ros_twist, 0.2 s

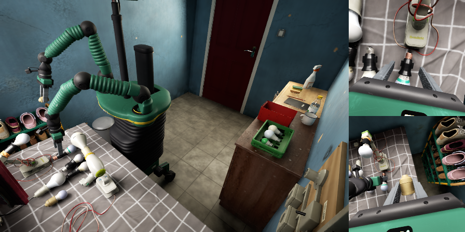R 445 -321 334, 35 0 -94, -1 -100 0, 36. L 517 -120 71, 17 -1 -98, -8 -100 -1, 74. Base. Camera 658 951 928, -63 -52 -57, -65 75 4

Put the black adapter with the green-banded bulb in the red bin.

right_twist: {linear: {x: 0.000, y: 0.000, z: 0.000}, angular: {x: 0.00, y: 0.00, z: 0.00}}
right_gripper: {position: 0.026}
left_twist: {linear: {x: 0.012, y: 0.001, z: -0.115}, angular: {x: -0.03, y: 0.00, z: 0.00}}
left_gripper: {position: 0.074}
cmd_vel: {linear: {x: 0.000, y: 0.000}, angular: {z: 0.00}}
